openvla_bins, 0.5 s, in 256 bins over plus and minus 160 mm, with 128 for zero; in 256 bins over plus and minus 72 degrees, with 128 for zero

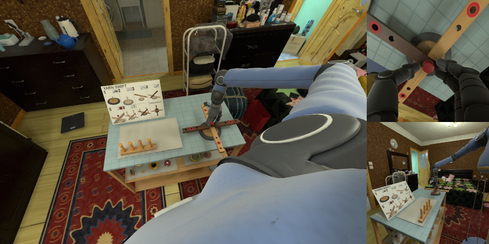R 204 7 1042, 2 63 78, 71 -56 43, 37, tips 0 -30 177, 15 29 178, -15 29 178. Base. Head -34 52. Camera 941, 0 -61 -80

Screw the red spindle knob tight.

128 128 128 128 128 129 33 128 134 128 128 122 128 128 123 128 128 128 128 128 128
